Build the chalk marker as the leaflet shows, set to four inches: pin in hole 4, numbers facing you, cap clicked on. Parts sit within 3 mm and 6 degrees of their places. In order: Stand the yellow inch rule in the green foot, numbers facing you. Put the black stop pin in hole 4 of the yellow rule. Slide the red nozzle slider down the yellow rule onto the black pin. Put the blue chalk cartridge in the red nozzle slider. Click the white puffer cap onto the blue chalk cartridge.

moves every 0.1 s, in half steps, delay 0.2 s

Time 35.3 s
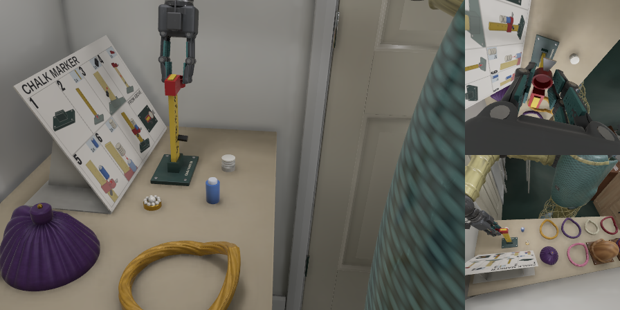C528 R467575484496596473599501489034e582514457

R498556498
R500554498
R500554500500500498500
R498552502
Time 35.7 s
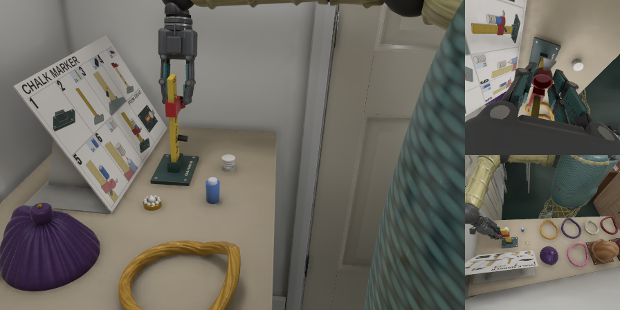C528 R467588484497596472600500490034e581521458

R498544500
R500528500
R500516498
R498508500
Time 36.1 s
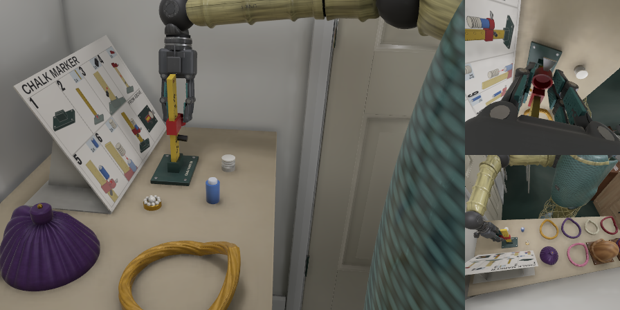C528 R467596484498596472600499490034e580526458

R498506500
hold
hold
hold
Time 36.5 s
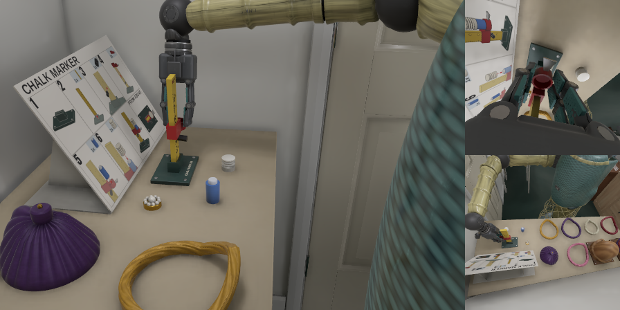C528 R466597484498596472600500490034e579526458

hold
R500498498500500500517
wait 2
R500500500
hold
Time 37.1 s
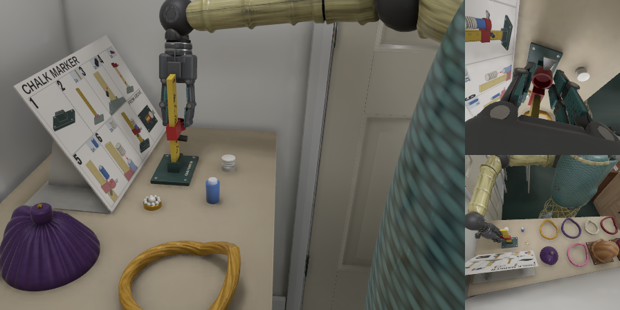C528 R466597484498596472600500490051e580526458

hold
hold
R500492502
R504482508
R516470512
